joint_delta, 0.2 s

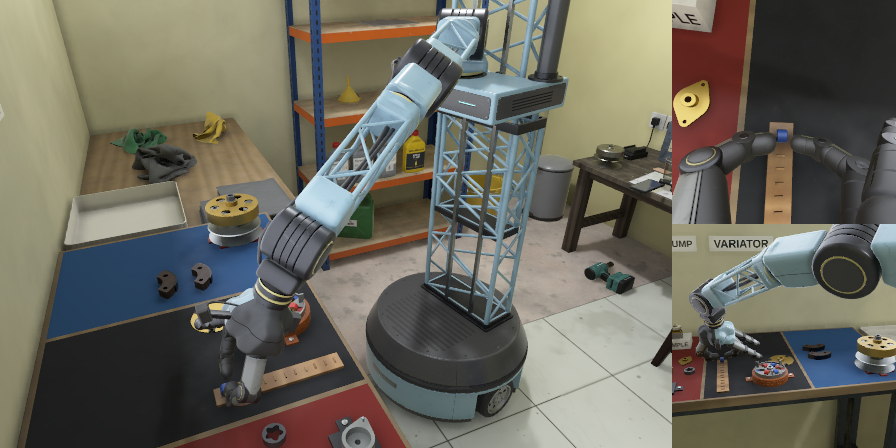R joints -38 88 -32 29 10 49 136, 988 427 27, 44 -18 -88, -21 -97 9, 16, tips 0 -22 158, 30 124 157, 0 18 160, -30 125 157. Torso joints 659. Camera 1139 996 616, -48 -74 -47, -83 55 -2

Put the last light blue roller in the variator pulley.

R500503500497500499502492t500504500i500500500m500495500r500500500
